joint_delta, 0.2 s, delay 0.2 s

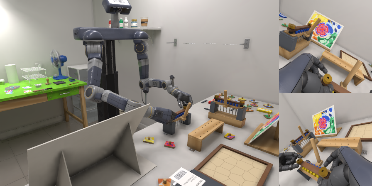R joints 30 42 -44 52 96 -62 -12, 596 -77 108, -24 86 -46, 96 27 0, 18, tips 15 24 124, 15 70 125, 6 43 75, -10 40 67, -21 39 60. L joints 33 9 -45 91 8 -29 71, 591 81 109, 52 -72 -46, -81 -58 0, 18, tips 15 -24 124, 15 -70 125, 6 -43 74, -10 -40 66, -21 -39 60. Torso joints 612. Base. Camera 1140 -816 509, -69 66 -29, 69 72 -1

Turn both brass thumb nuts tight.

R499500500498500500499497t500505500i500497500m500500500r500500499l500499500 L500500500499500500500497t500496500i500504500m500500500r500500500l500500500 B500500500
